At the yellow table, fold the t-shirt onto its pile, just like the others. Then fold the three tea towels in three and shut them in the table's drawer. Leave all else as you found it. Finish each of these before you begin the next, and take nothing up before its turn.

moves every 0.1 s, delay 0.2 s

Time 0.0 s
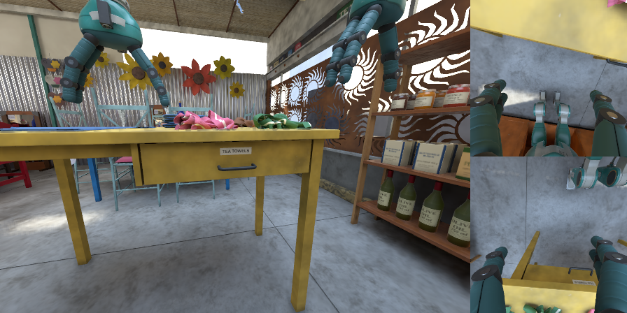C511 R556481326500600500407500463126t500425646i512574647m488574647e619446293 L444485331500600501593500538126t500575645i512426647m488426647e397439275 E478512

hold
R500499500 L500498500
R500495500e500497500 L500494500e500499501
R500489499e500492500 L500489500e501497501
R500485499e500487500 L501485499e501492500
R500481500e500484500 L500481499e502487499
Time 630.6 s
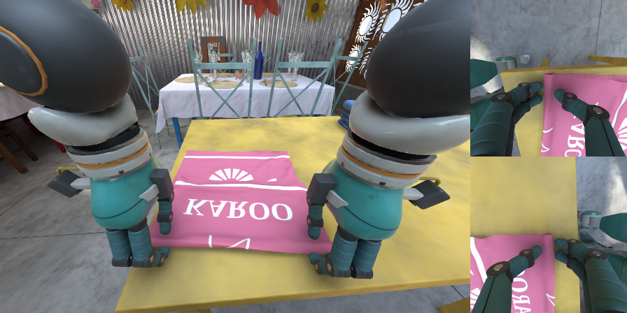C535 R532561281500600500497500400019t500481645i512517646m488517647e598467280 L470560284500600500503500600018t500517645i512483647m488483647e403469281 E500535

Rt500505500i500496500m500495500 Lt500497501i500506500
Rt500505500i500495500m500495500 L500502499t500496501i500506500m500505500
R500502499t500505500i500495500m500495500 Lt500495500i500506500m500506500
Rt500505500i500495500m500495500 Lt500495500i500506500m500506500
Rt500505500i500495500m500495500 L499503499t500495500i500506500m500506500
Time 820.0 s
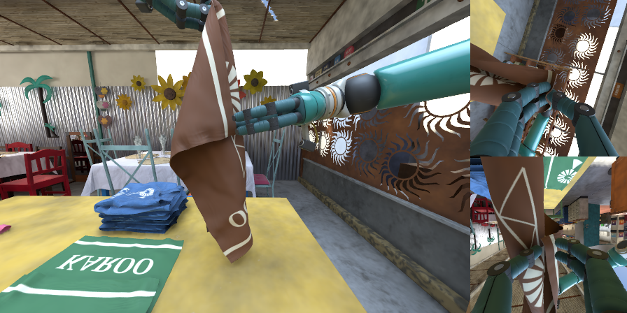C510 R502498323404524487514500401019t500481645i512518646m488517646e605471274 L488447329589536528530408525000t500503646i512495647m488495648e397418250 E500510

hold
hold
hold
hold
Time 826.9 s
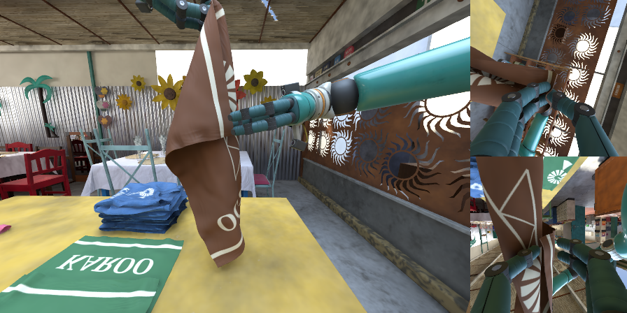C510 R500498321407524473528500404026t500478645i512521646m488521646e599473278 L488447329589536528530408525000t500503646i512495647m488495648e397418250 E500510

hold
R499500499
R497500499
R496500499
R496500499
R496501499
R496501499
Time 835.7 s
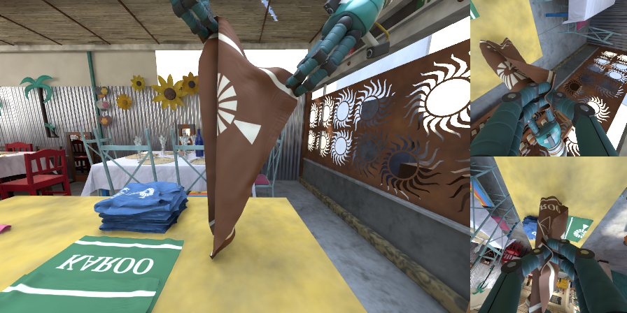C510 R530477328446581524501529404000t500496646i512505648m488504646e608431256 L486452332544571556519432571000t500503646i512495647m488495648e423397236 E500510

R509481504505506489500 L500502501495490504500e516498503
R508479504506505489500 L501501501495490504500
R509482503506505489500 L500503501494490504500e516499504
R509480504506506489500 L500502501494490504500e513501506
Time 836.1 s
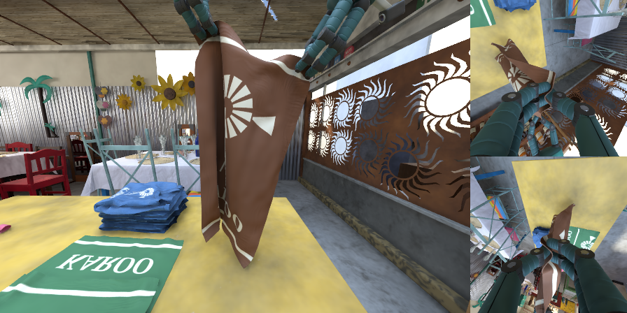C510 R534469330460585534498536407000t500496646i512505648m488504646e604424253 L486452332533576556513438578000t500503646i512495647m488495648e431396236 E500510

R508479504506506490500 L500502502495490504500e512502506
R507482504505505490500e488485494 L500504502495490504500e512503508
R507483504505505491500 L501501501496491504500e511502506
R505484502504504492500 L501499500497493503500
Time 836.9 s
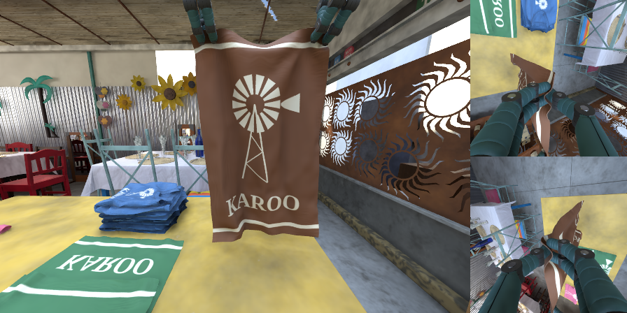C510 R541455333489586550497550413000t500496646i512505647m488504646e596414249 L486455333510586550498450587000t500503646i512495647m488495648e440398241 E500510

hold
R500500500 L499500500
hold
hold
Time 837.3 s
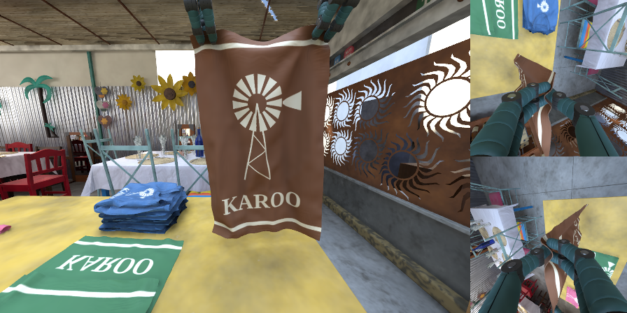C510 R541455333490586550497550413000t500496646i512505647m488504646e596414248 L486455333510586550497450586000t500503646i512495647m488495648e439398242 E500510

hold
hold
hold
hold
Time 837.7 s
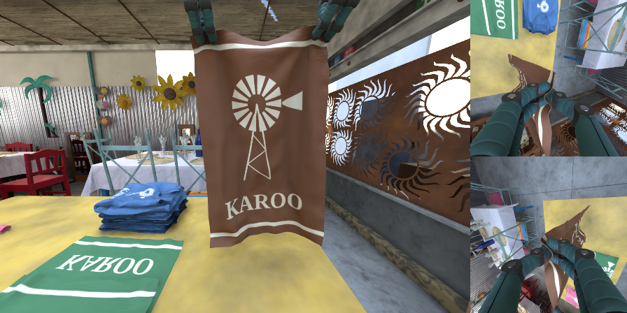C510 R541455333490586550497550413000t500496646i512505647m488504646e596414248 L485455333510586550497450586000t500503646i512495647m488495648e439398242 E500510

hold
hold
hold
hold
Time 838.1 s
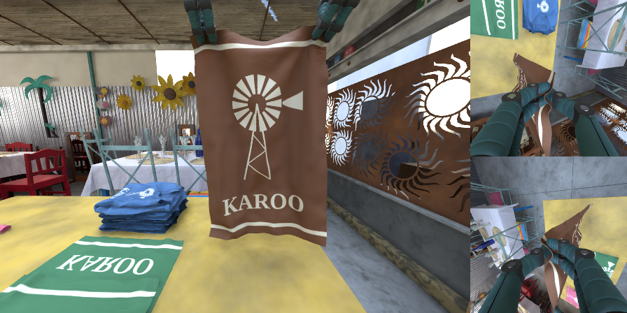C510 R541455333490586550497550413000t500496646i512505647m488504646e596414248 L485455333510586550497450586000t500503646i512495647m488495648e439398242 E500510

hold
hold
hold
hold
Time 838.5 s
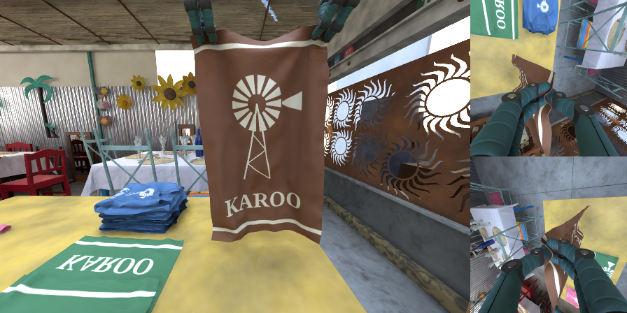C510 R541455333490586550497550413000t500496646i512505647m488504646e596414248 L485455333510586550497450586000t500503646i512495647m488495648e439398242 E500510

hold
hold
hold
hold
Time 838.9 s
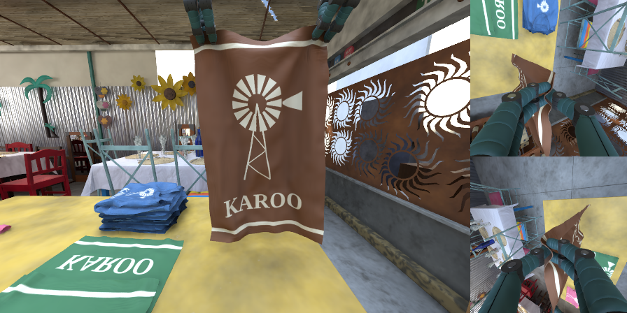C510 R541455333490586550497550413000t500496646i512505647m488504646e596414248 L485455333510586550497450586000t500503646i512495647m488495648e439398242 E500510

hold
hold
hold
hold
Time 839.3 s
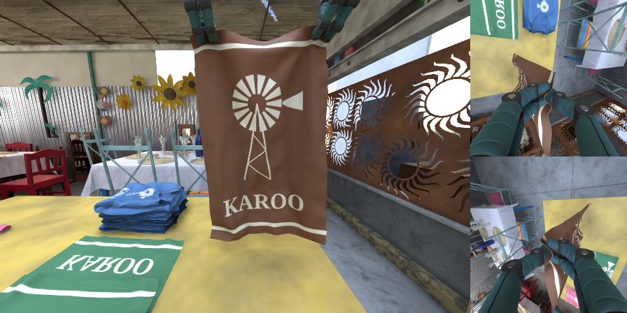C510 R541455333490586550497550413000t500496646i512505647m488504646e596414248 L485455333510586550497450586000t500503646i512495647m488495648e439398242 E500510

hold
hold
hold
hold
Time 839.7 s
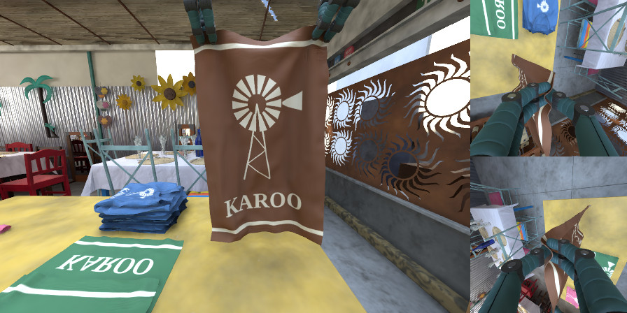C510 R541455333490586550497550413000t500496646i512505647m488504646e596414248 L485455333510586550497450586000t500503646i512495647m488495648e439398242 E500510

hold
hold
hold
hold
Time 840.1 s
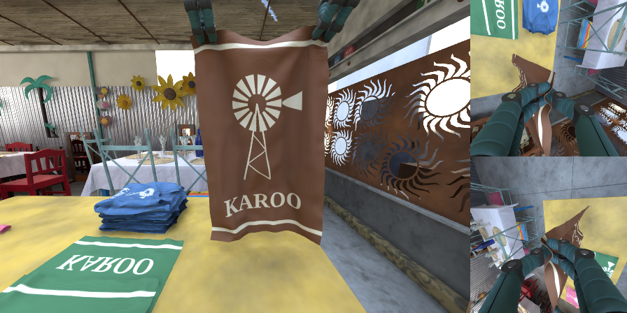C510 R541455333490586550497550413000t500496646i512505647m488504646e596414248 L485455333510586550497450586000t500503646i512495647m488495648e439398242 E500510

hold
hold
hold
hold
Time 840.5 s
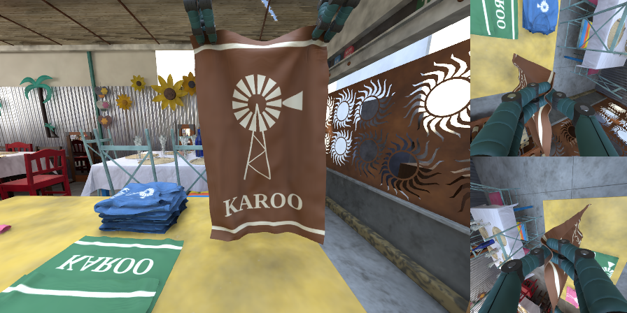C510 R541455333490586550497550413000t500496646i512505647m488504646e596414248 L485455333510586550497450586000t500503646i512495647m488495648e439398242 E500510

hold
hold
hold
hold
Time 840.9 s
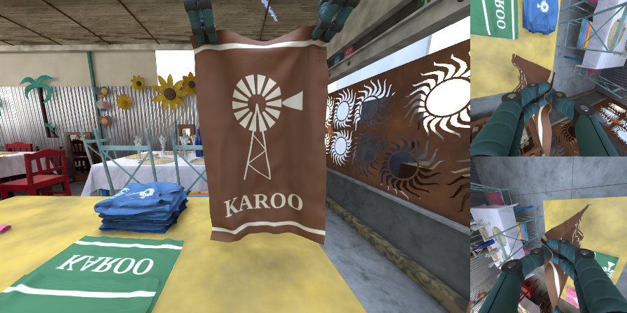C510 R541455333490586550497550413000t500496646i512505647m488504646e596414248 L485455333510586550497450586000t500503646i512495647m488495648e439398242 E500510

hold
hold
hold
R500500502 L500500501
R500500503501500499500 L500500503e498503506
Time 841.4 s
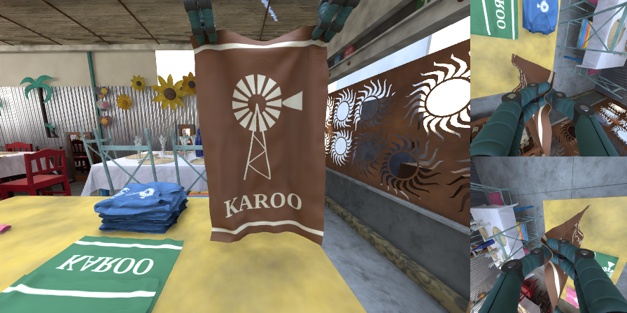C510 R541455333490586550497550413000t500496646i512505647m488504646e596414248 L485455333510586550497450586000t500503646i512495647m488495648e439398242 E500510

R500501506 L500501506501500501500e498504507
R501501508501501499500 L499501508e499504508
R501500510502501498500 L500500510502499501500e501504508
R501499511 L501499511502499502500e502505509
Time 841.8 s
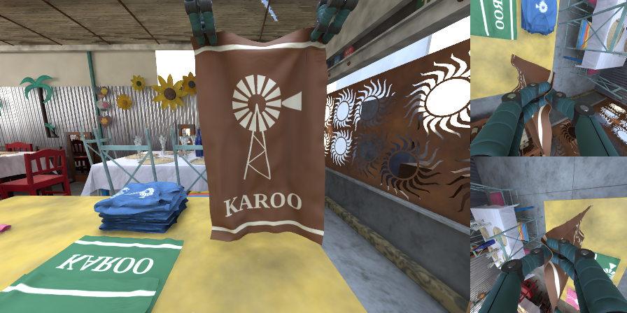C510 R541455335491586551498551414000t500496646i512505647m488504646e595414250 L485455335509586551498449586000t500503646i512495647m488495648e438399244 E500510

R501503512502500498500 L500503512502499502500e504506511
R501500513503501498500 L501501513502499502500e502506509
R501501512502501498500 L500501512502499502500
R501500512502501498500 L500500512502500502500
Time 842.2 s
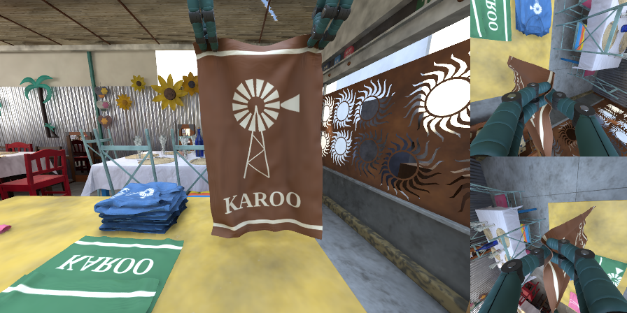C510 R542455341495584554498554416000t500496646i512505647m488504646e592414252 L485455341505584554498446584000t500503646i512495647m488495648e439402249 E500510

R501500512502500498500 L500500512502500502500e503506509
R501501512502500498500 L501501512502499502500e502507509
R501501513502501498500 L500501512502499502500e502507510
R501500512502501499500i500478488 L500500512503499502500e503506509
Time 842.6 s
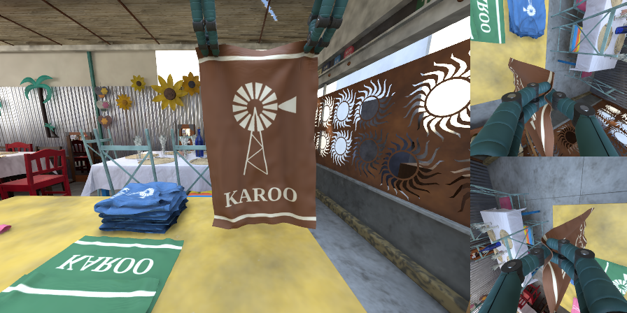C510 R542455347497583556500556417000t500496646i512505647m488504646e590414255 L485455346502583556499444583000t500503646i512495647m488495648e441404253 E500510

R501499510502501499500 L500500510e502505507
R502502508502501499500 L500502508501500501500e501506509
R501500506502500499500 L501499506501500501500e499504506
R500502504 L500501505e499504506
